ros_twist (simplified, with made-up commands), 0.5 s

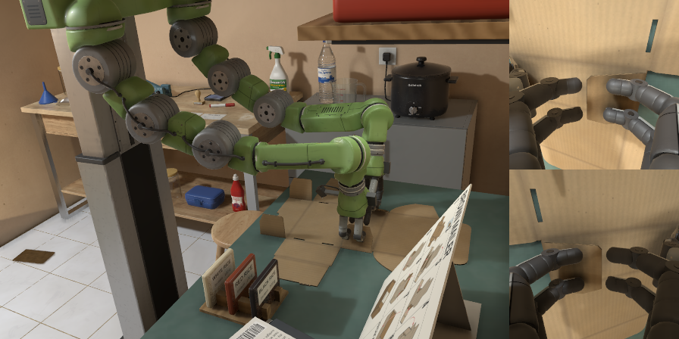R 652 -45 28, 0 32 -95, 0 95 32, 23, tips 18 -19 131, 18 20 131, -18 20 131, -18 -19 131. L 652 61 29, -1 -32 -95, 0 95 -32, 24, tips 18 19 131, 18 -20 131, -18 -20 131, -18 18 131. Base. Camera 911 -1050 672, -43 81 -41, 90 43 -9

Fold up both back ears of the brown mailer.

right_twist: {linear: {x: -0.001, y: -0.001, z: 0.019}, angular: {x: 0.00, y: 0.00, z: 0.00}}
right_gripper: {position: 0.026}
right_thumb: {thumb_x: 0.000, thumb_y: -0.002, thumb_z: 0.000}
right_index: {index_x: 0.000, index_y: 0.000, index_z: 0.000}
right_middle: {middle_x: 0.000, middle_y: 0.000, middle_z: 0.000}
right_ring: {ring_x: 0.000, ring_y: 0.000, ring_z: 0.000}
left_twist: {linear: {x: -0.001, y: 0.002, z: 0.019}, angular: {x: 0.00, y: 0.00, z: 0.00}}
left_gripper: {position: 0.025}
left_thumb: {thumb_x: 0.000, thumb_y: 0.000, thumb_z: 0.000}
left_index: {index_x: 0.000, index_y: 0.000, index_z: 0.000}
left_middle: {middle_x: 0.000, middle_y: 0.000, middle_z: 0.000}
left_ring: {ring_x: 0.000, ring_y: 0.002, ring_z: 0.001}
cmd_vel: {linear: {x: 0.000, y: 0.000}, angular: {z: 0.000}}
